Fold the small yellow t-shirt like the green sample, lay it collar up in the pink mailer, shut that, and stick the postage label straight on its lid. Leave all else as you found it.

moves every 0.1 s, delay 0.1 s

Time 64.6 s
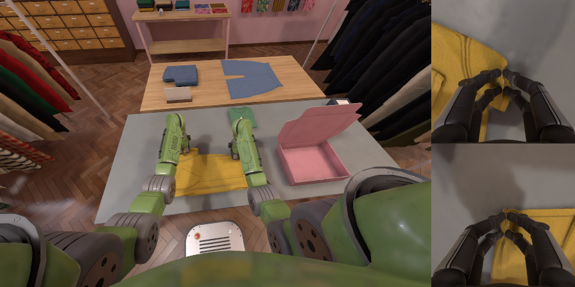C556 R528688356500600500513500401001t518497647i518514647m482510648r482493648e541635280 L453688365500600500488500599001t518506647i518489647m482491649r482508648e449628288

Ri500449460m500451458 Lt500463472i500549459m500549456r500452457
hold
Lm500549457
Rr500548457
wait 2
R500501499501500500500 L500498498501500500500
R501499498502500500500 L500494497502500500500
R501496498504500500500 L500488496503500501500
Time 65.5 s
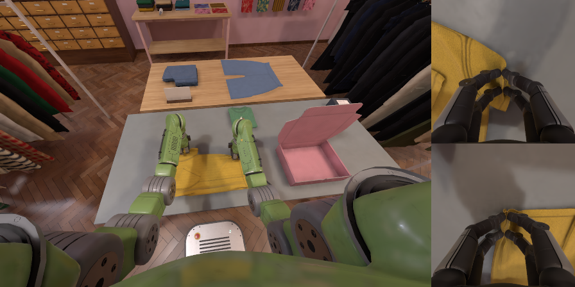C556 R528688355500600501513501401000t518498647i518514647m482509647r482493648e541635280 L453688364500600501488499599000t519504647i518489647m482492647r482508647e449628287

R500494497505501500500 L501484495504500501500
R500492496505500501500 L501482493505500501500
R501492496505500501500 L500482492505500501500
R501492496505500501500 L501483491505500500500
R500493496505500501500 L501484490505500500500
